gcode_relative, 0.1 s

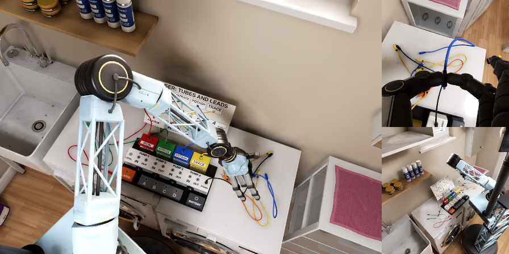R 670 -132 253, 27 -55 -79, -84 -53 9, 3, tips 0 -15 158, 30 95 176, 0 11 161, -30 94 176. Base. Camera 169 -161 1401, 39 28 -88, 64 -76 5

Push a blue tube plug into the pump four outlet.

G91 G1 X-11.8 Y20.1 Z-7.4 A-3.7 B-2.8 C2.8 S0.0
